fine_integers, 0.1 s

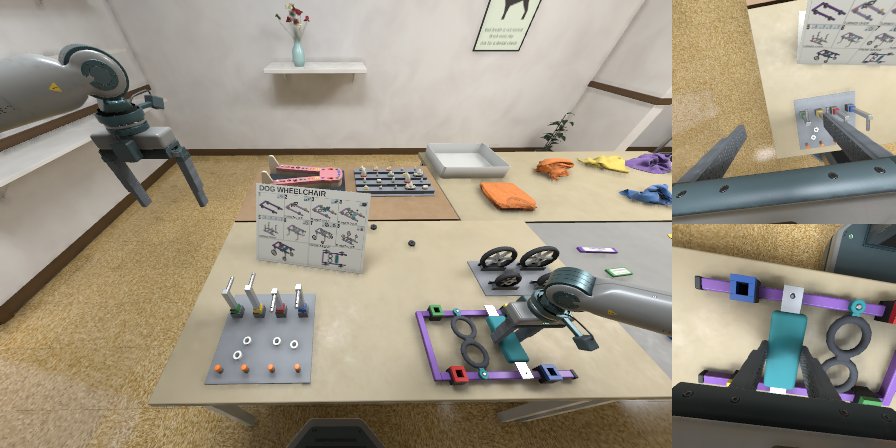R 384 -487 36, 0 0 -100, -1 100 0, 51. L 572 390 384, 0 0 -100, 0 -100 0, 128. Base. Head 0 43. Camera 138 -1 710, 73 0 -68, 0 -100 0
38377,-48726,3621,213,-31373,41,5094,57219,38953,38382,31407,10,-35,12800,0,0,0,-17,7466

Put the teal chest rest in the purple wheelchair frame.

38360,-48696,3236,213,-31380,45,4086,57184,38963,38396,31405,9,-41,12800,-3,-8,-3,-13,7466
